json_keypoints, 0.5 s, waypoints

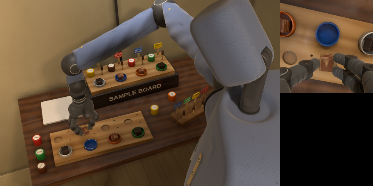R 703 -447 90, 2 -1 -100, 75 67 1, 25, tips 0 -24 178, 15 23 179, -15 23 179. Base. Camera 110 559 1298, 23 -71 -66, -96 -27 -4
{"arm": {"points": [701.1, -446.2, 210.0, 686.4, -462.0, 89.8, 719.9, -432.1, 90.2], "thumb": [0.0, -24.5, 177.6], "index": [15.2, 22.8, 178.8], "middle": [-15.2, 22.9, 178.8]}, "base": [0.0, 0.0, 0.000]}

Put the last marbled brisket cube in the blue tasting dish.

{"arm": {"points": [663.5, -403.9, 204.7, 652.2, -412.1, 84.6, 677.2, -395.4, 84.8], "thumb": [0.0, -21.0, 176.6], "index": [15.2, 19.9, 178.2], "middle": [-15.2, 19.7, 178.2]}, "base": [-0.1, 0.0, 0.000]}
